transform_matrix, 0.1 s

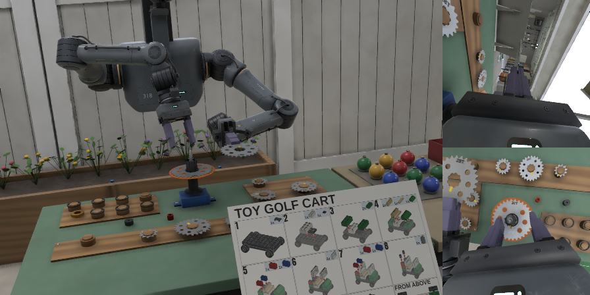R 588 -8 199, 46 14 -88, 29 -96 0, 55. L 612 151 179, 100 2 -7, 7 0 100, 1. Base. Camera 1991 -169 581, -94 19 -28, 21 97 -6
right matrix: 0.841 0.287 0.458 0.588 0.252 -0.958 0.136 -0.008 0.478 0.001 -0.878 0.199; gripper: 0.055
left matrix: -0.017 0.073 0.997 0.612 1.000 0.004 0.017 0.151 -0.003 0.997 -0.073 0.179; gripper: 0.001
base: 0.000 0.000 0.000

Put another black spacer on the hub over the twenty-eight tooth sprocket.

right matrix: 0.827 0.336 0.450 0.584 0.296 -0.942 0.160 -0.054 0.478 0.001 -0.878 0.202; gripper: 0.059
left matrix: -0.069 0.036 0.997 0.585 0.998 0.005 0.069 0.101 -0.002 0.999 -0.037 0.191; gripper: 0.000
